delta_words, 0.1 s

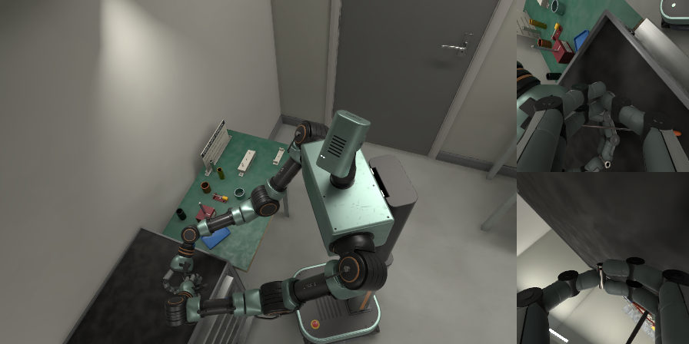R -487 1326 394, -34 48 -81, 70 71 13, 2, tips 0 -11 130, 12 8 131, -12 8 131. L -386 1290 420, 2 77 64, 31 61 -73, 0, tips 0 5 144, 12 -5 146, -12 -5 146. Base. Camera 1533, -10 81 57, 99 12 0

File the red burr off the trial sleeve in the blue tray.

R right 0 close 2t500507496i500493496m500495498 L left 1 down 2 near 2 cw 2 tipleft 3 open 1t500501500i500498501m500499500 B500500500
